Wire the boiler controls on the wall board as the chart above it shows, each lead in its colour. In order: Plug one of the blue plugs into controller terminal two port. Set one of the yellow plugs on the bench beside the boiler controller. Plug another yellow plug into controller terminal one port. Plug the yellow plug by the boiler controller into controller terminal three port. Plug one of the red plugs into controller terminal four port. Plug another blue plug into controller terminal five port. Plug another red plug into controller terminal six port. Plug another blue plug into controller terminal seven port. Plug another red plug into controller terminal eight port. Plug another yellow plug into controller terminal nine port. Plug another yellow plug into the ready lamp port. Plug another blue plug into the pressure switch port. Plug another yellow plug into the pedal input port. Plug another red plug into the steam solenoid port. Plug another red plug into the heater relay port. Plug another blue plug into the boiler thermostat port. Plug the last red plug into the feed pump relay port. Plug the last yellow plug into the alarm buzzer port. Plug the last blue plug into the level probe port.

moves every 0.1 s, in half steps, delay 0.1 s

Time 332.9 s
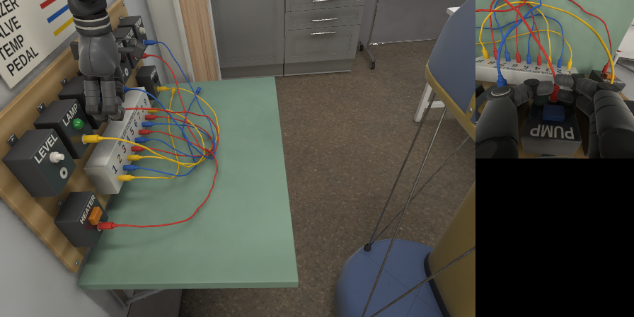C542 R427589395485599500503501400002t500487659i515508659m485515661e502468477

Rt500491500i500512501m500506499
R503494501t500490502i500512502m500507501
R507494502m500505501
R519488500t500498500i500502500m500502500
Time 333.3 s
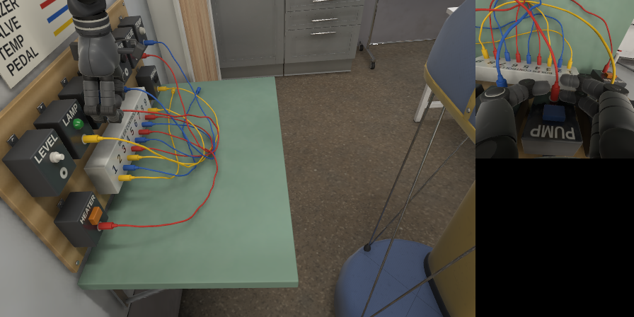C542 R427589395485599500503501400018t500479658i515519660m485520660e502468477

R533480497e508488510
R554466497t500501500i500499500m500499500e517476518
R572458501500502500500e523474530
R586462517499508498500e529478547
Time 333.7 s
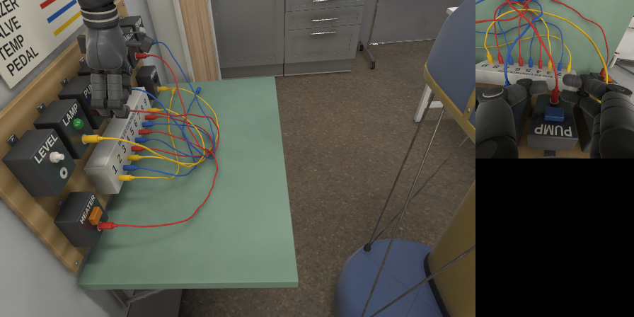C542 R433585396485599500503501400022t500477658i515522660m485521660e505464480

R591476537499516498500e531486561
R587494559499524498500e534500575
R579508572497528499500e536510581
R577516578497530499500
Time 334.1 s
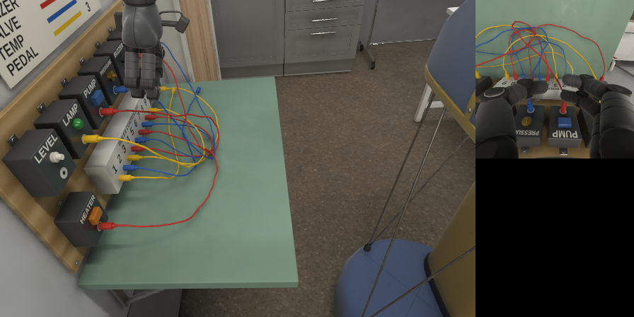C542 R452580403484599501492500400021t500477659i515522660m485521660e512460493

R575514578499530498500
R577514578499530496500
R575514578499528498500e548516579
R573516579499530498500e551516576
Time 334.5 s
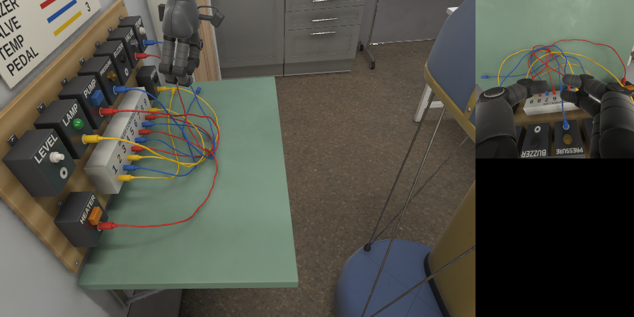C542 R468584420485599503471498404021t500477659i515521660m485521660e521463511

R570516582499532498500e555520576
R564520584499532498500e557530580
R559524588499532498500e560532579
R552528590499534498500e562536578
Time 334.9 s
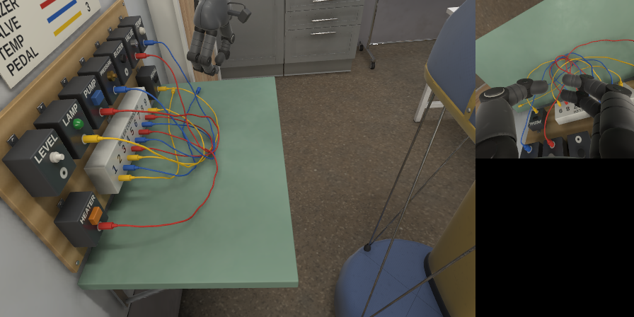C542 R482588438486599504450497413021t500477659i515521660m485521660e533467527

R545530590498534501500e568538576
R538532595498536501500e571540573
R532532588500534500500
R519520555500520500500
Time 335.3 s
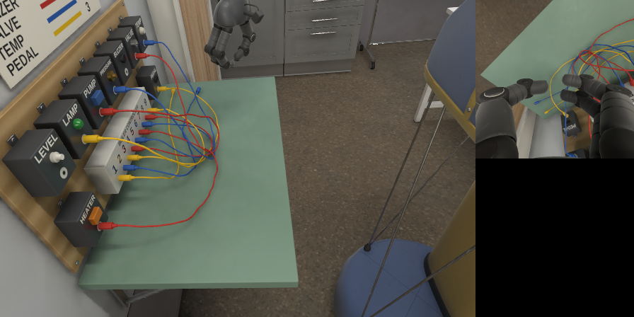C542 R492595458487599506430495429021t500477659i515521660m485521660e548474543

R508506516
R501496497502500499500
hold
R501500504502504499500
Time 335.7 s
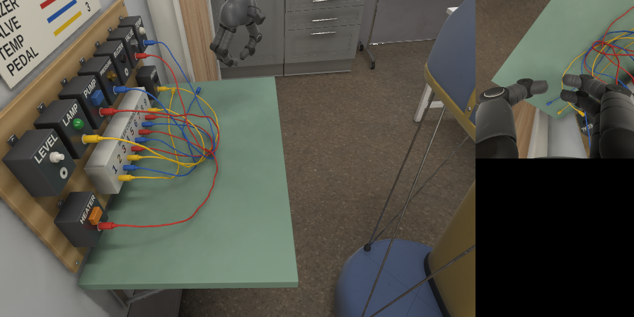C542 R494598465488599506424495436021t500477659i515521660m485521660e553478548

R507516540500516500500
R509532577498528501500
R505542597498534501500e567552555
R495544597498534501500e560546545
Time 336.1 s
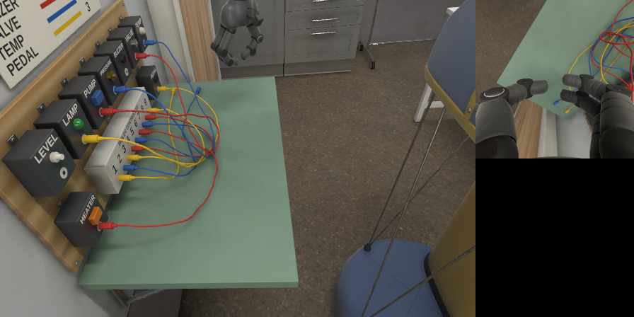C542 R495601474489599508417495444021t500477659i515521660m485521660e559482553

R478546590499534503500e544538531
R463546584501532502500e529536524
R450544576501528502500e508530510
R436544568501524502500e489524499
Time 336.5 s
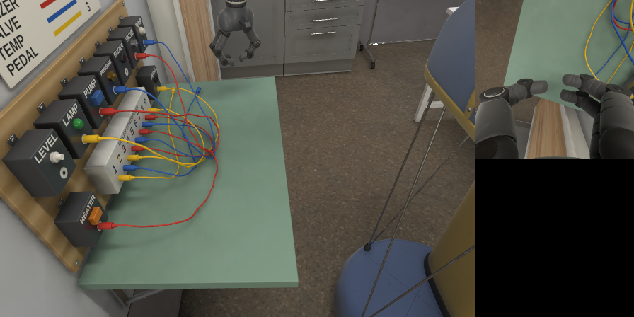C542 R491612494491599508406494466021t500477659i515521660m485521660e568490560

R422542556501520502500e468516487
R412540546501518502500e452516478
R406534534501514502500e444514472
R401530525501510504500e438514466
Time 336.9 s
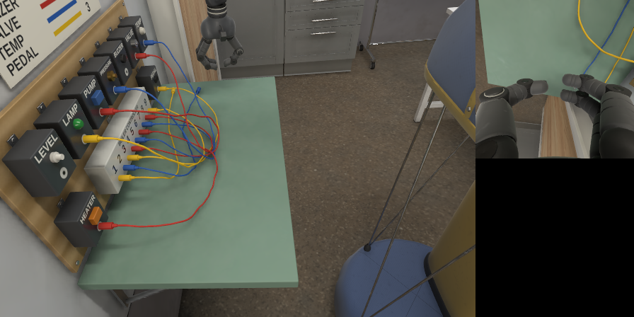C542 R475622507493599509402494482021t500477659i515521660m485521660e562494558

R398528522501506504500e432514460
R399528519501506502500e428518455
R398528517499506503500
R399530515499506504500e435548458
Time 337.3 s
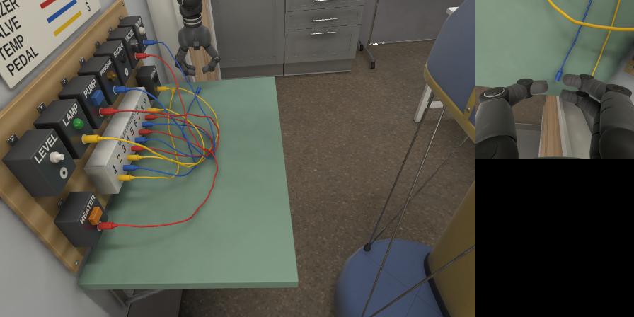C542 R454629514493599510401494489021t500477659i515521660m485521660e547496549

R403532514501506504500e434556455
R412534509e434542448
R429528501
R452520495
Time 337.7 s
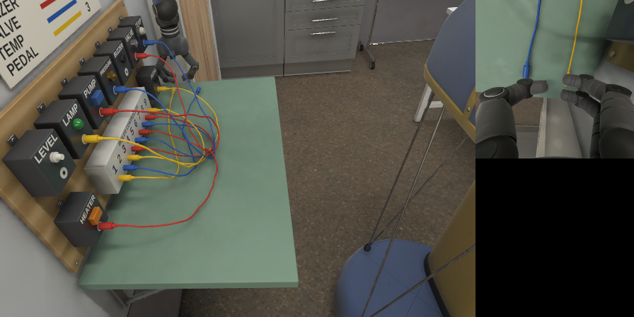C542 R434637518494599510400494493021t500477659i515521660m485521660e534504540

R477510495
hold
R499496496m500501500
hold
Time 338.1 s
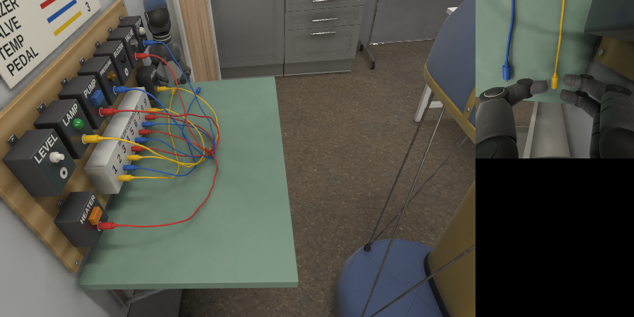C542 R428641518492599510400493493021t500477659i515521660m485520660e529507536

hold
R499496496500500500500m500502500
hold
hold
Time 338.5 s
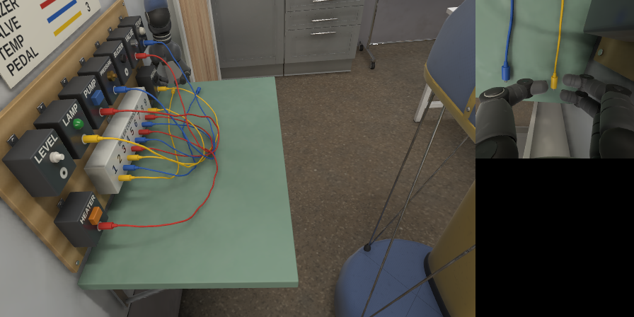C542 R427641518492599510401492493021t500478659i515521660m485520660e529507536

R499510496499500498500
R498526494m500503501
R498536494501500496500
R497538497
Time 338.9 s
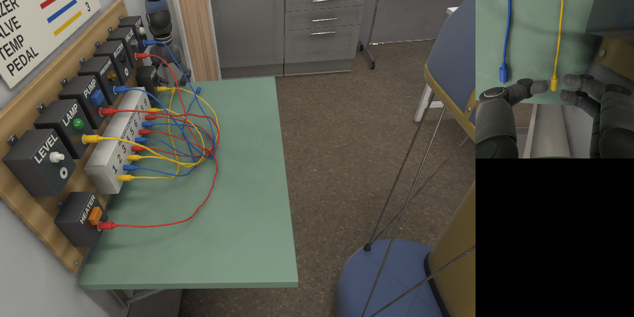C542 R427643518491599510401492493021t500478659i515521660m485520660e529509536

R497532497m500503501
R497526497t500504500i500496500m500497500
R499514496t500505500i500495500m500495500
Ri500495500m500495500
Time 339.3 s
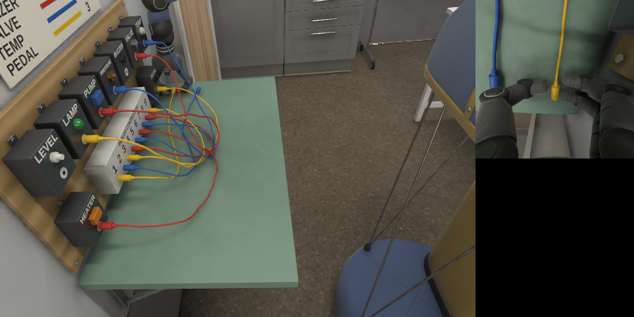C542 R427651518491599510401492494019t500479659i515521660m485519660e528513535

Rt500503501i500495500m500495500
Rt500498501i500495501m500499500
Ri500496501m500501500
Ri500495500
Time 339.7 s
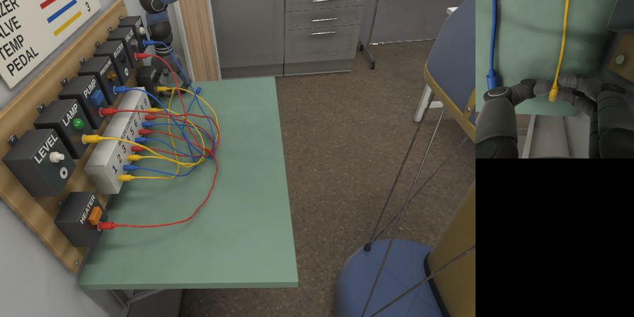C542 R427651518493599510400494493009t500483658i515514660m485515660e527514534

Ri500495501
hold
Ri500495501
Ri500495500
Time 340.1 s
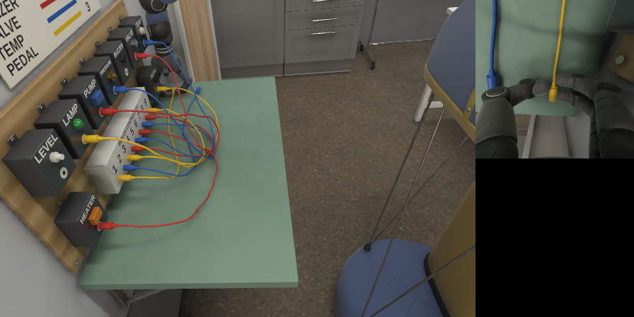C542 R427651518493599510400494493008t500481658i515509660m485515660e527514533

Ri500495500
Rt500503499i500499499m500498499
Rt500508497i500497498m500494497
Rt500512495i500493496m500491496
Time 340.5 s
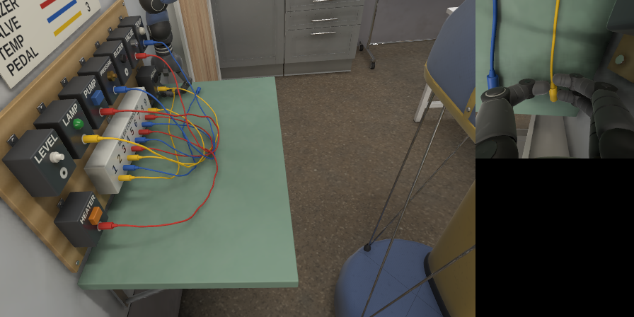C542 R427651518493599510400494494007t500481658i515506660m485515660e527514533

Rt500512494i500492495m500490495
Rt500511494i500491495
Rm500489495
Ri500492496
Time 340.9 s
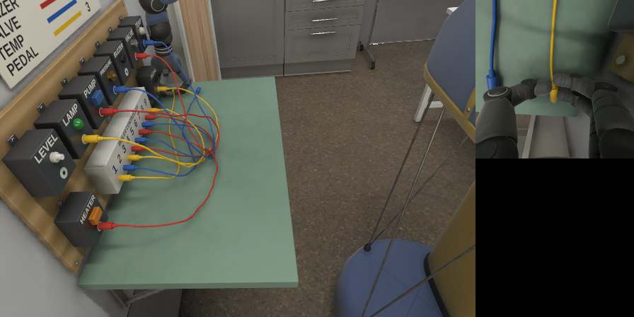C542 R427651518493599510400494493003t500484657i515505659m485514660e526514533

Ri500492496
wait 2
R501496496
R501486496e494496494
R501474497t500510495i500493496m500490495e497486497
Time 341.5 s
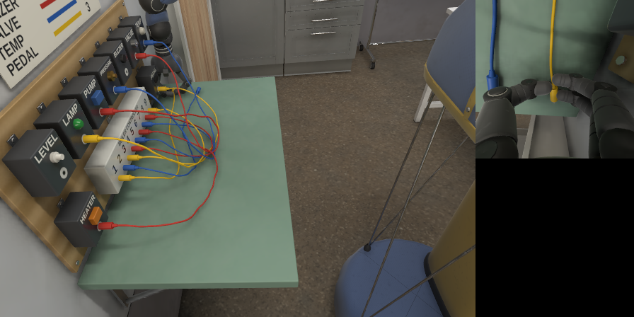C542 R427651518493599510400494493003t500484657i515505659m485514660e526514533

R503464497t500508496i500494497m500492496
R503466497
R503480495
R501490497
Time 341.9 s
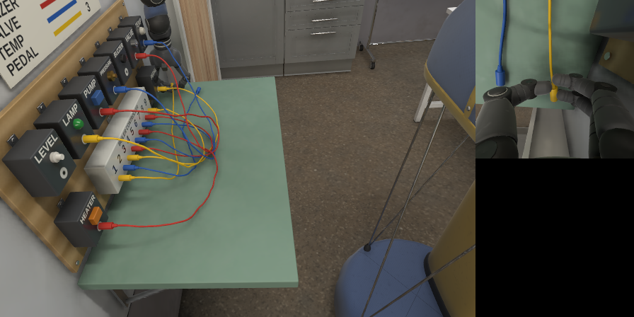C542 R427645518493599510400494493003t500484658i515505659m485514660e527510534

hold
hold
R516482497t500510495i500493496m500490496
R535468497t500512494i500491495m500489495
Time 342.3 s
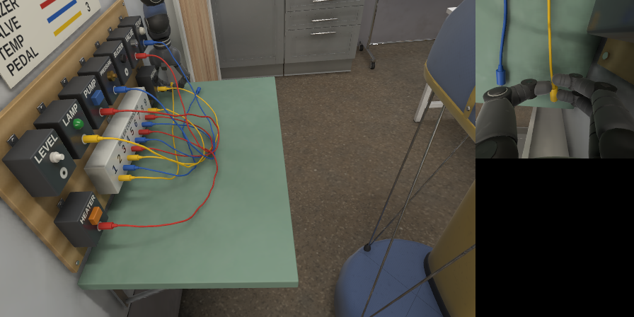C542 R427645518493599510400494493003t500484658i515505659m485514660e527509534

R560452497m500488494
R580446494500498500500e556474548
R591442488500496500500t500513492i500490494m500487493e563472550
R596444484499494498500t500515491i500489493m500486492e567472549
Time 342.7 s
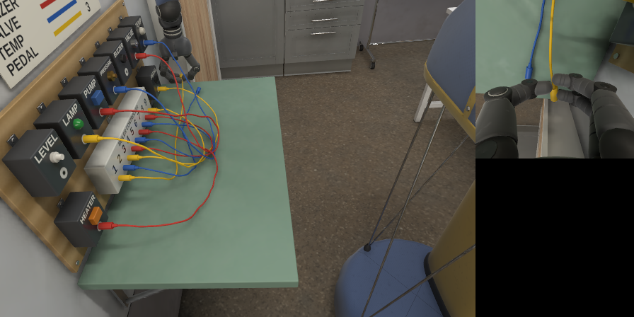C542 R440635517492599510401493492002t500484658i515505659m485514661e537504543

R596446484499494498500t500516490i500487492m500484491e566478545
R596446484499494498500t500517490e565482542
R598444484501494496500m500483491
R597444482499492496500i500487492
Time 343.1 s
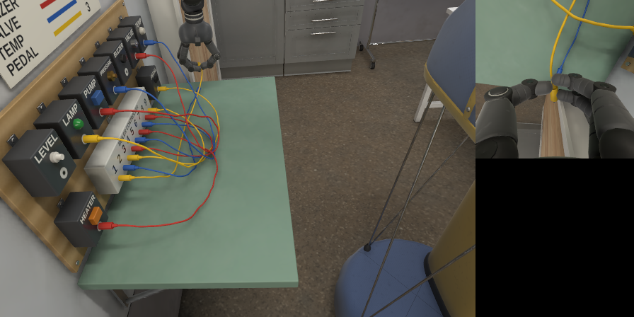C542 R460624514491599510401493488002t500485658i515504659m485514661e553498553

R594442479499490498500
R595440474501488497500e566490533
R590438466501484496500e554484524
R583436457501480496500e546484518
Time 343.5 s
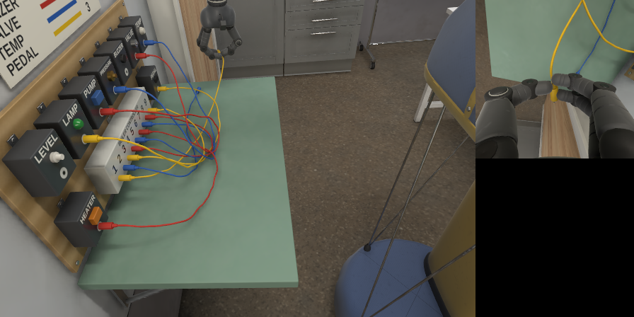C542 R480612509491599510402493480002t500485658i515504659m485514661e569496562

R571432449501474496500e536484513
R560432440501470496500e518482504
R540434432501466496500e498474494
R522440427501462496500e483466487
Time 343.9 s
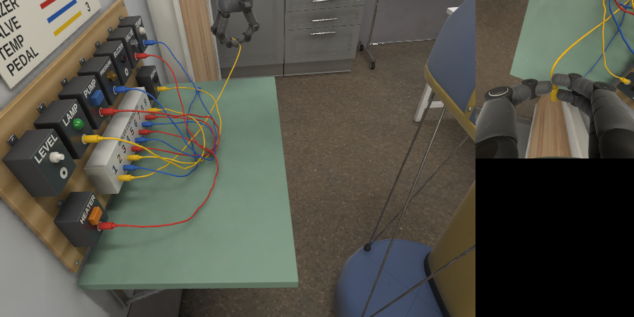C542 R494598498490599508408494461002t500485658i515504659m485514661e576492564

R505448427501460497500e467446471
R493454429501462497500e461440467
R484460427501462497500e454452463
R476466428501462497500e452450459
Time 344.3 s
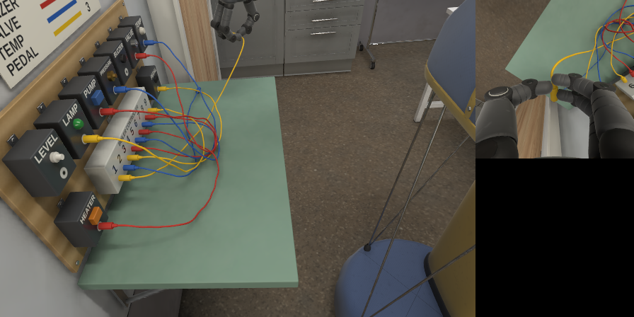C542 R494588483489599507423496437002t500485658i515504659m485514661e570481559

R466472429501462497500t500515491i500489493m500485492e447442450
R455478431501462497500t500513492i500490494m500486493e445452451
R447484429500462500500t500513493i500491495m500487494e441472450
R438490430500462500500m500487493e439482451
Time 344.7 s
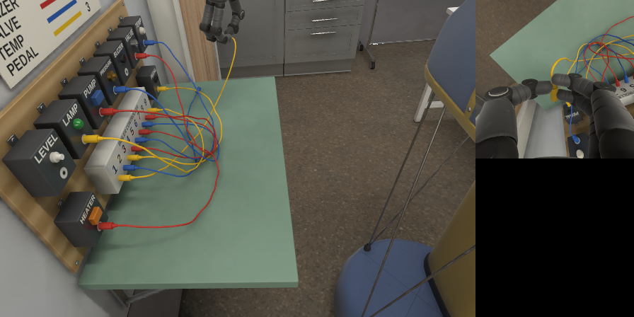C542 R485584469490599505443498418002t500485658i515504659m485514661e558469548

R429496433500462500500t500514491i500489493m500485492e435488446
R420500432500462500500t500516490i500487492m500484491e432492443
R418504431500462500500t500518489i500486491m500482490e431496439
R416504433501464502500e433504440
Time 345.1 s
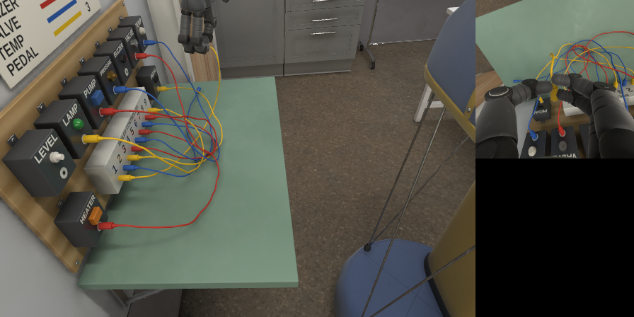C542 R469584455490599503468499405002t500485658i515504660m485514661e543464535

R415506436501464502500e435518444
R416506444501468502500
R417510460501478502500
R420512476501486502500
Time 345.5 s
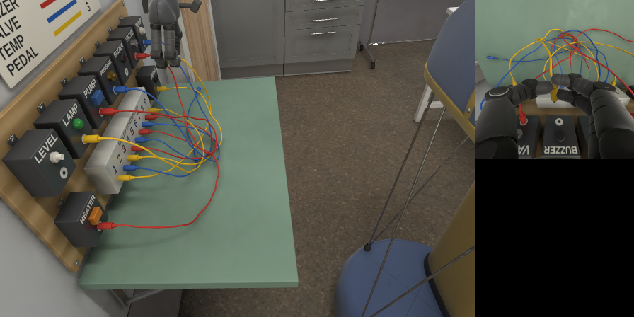C542 R450586442490599501493500400001t500485658i515504660m485514661e528465521

R435510490
R453508497
R475502502t500517490i500487492m500483491
R494498500t500515491i500489493m500485492
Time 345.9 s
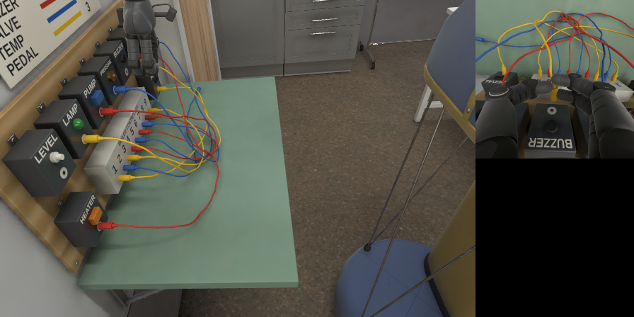C542 R437589440490599500497500400001t500485659i515504660m485514661e520468513

Rt500513492i500490494m500486493
hold
hold
hold
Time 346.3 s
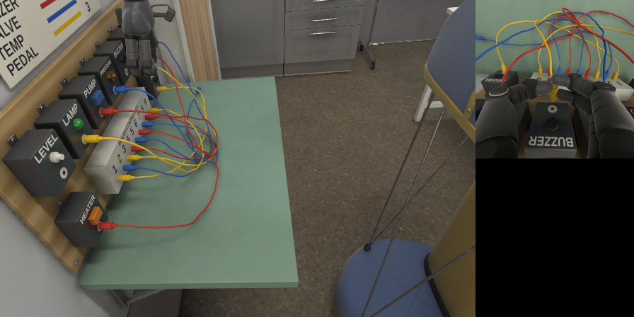C542 R437588440489599500497500400002t500485659i515504660m485514662e520469513

hold
hold
hold
hold
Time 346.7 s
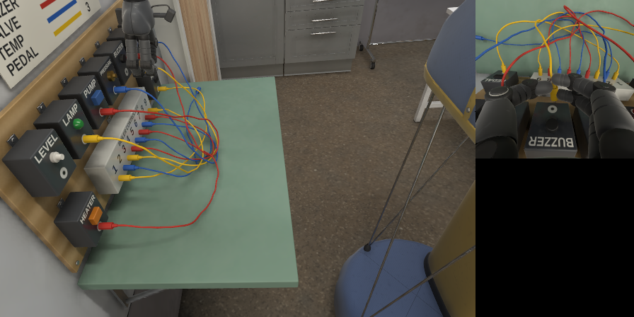C542 R437589441489599500497500400002t500485659i515504660m485514662e520469513

R495498497499506503500e497502499
R485498499499512503500
R479498501498510501500
R477498499498506501500
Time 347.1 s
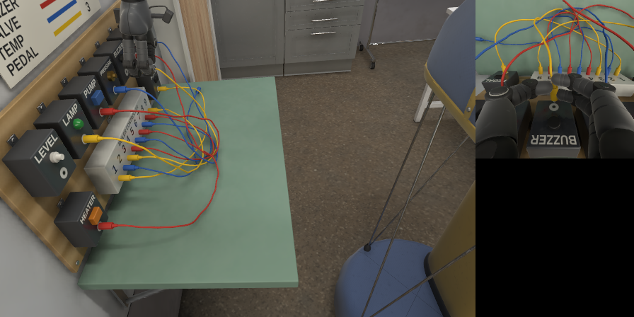C542 R435589441488599500491499400002t500485659i515504660m485514662e520468512

R477496499
R480496498
R482496498
R480496498t500515491i500489493m500485492
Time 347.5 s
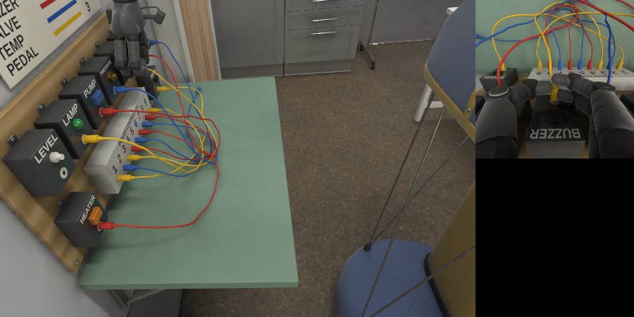C542 R430589441488599500490499401002t500485659i515504660m485514662e518470510

Rt500517490i500487492m500483491
Rt500518488i500486491m500482489
hold
hold
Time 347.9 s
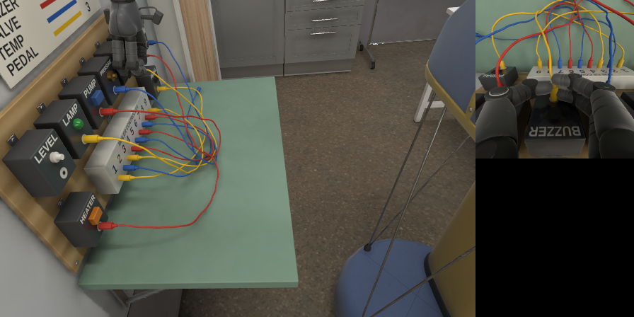C542 R429589441488599500490499401001t500485659i515504660m485514662e517470509

hold
R497496499m500482490
R502496499t500514491i500491494m500486492
R503496501t500504497i500504498m500497496
R503496501t500494500i500513499m500505498
R503496503t500492501i500514500m500507498
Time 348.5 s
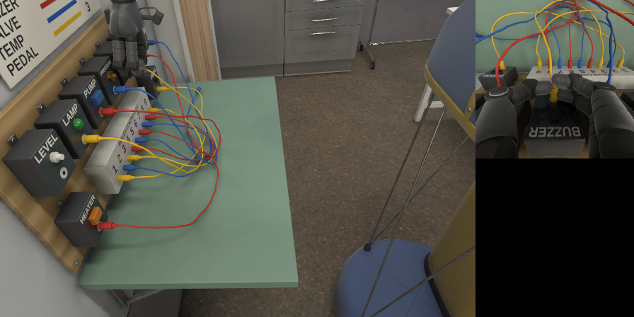C542 R429589441488599500490499401003t500485658i515505659m485515661e518470510

R505494503t500492501i500515501m500506499
R517488501t500496500i500508501
R533480497t500499500i500503501m500501501e512490511
R554466497e524480521
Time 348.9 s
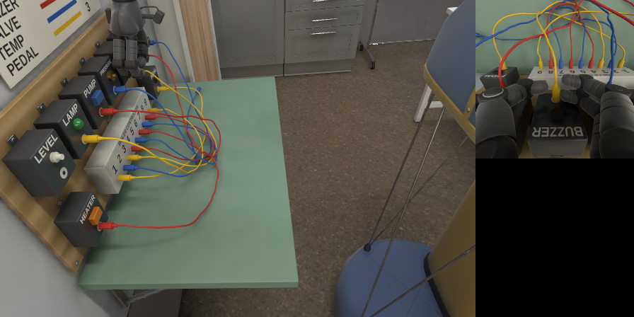C542 R430588442488599500490499401022t500477659i515521660m485522660e519470511

R574456500500504500500t500501500m500499500e534478533
R587464515500512500500e543486547
R592480530499522498500e548498555
R585500545499530498500e546510556
